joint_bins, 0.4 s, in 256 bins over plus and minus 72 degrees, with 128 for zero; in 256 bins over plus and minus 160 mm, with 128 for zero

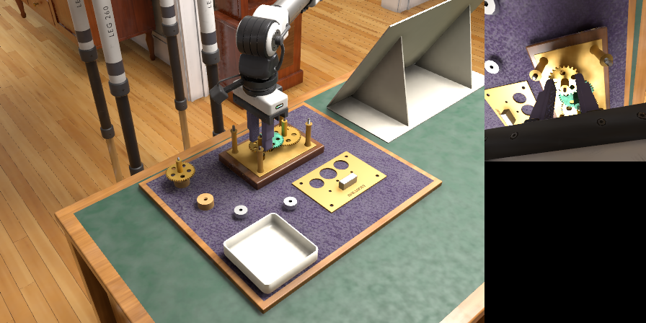R joints -41 91 91 102 89 88 25, 743 -87 83, 0 0 -100, -100 -8 0, 30. Torso joints 607. Base. Camera 1427 -560 697, -66 41 -63, 56 83 -4

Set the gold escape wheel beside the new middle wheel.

128 128 128 128 128 128 128 0 128 128 128 128
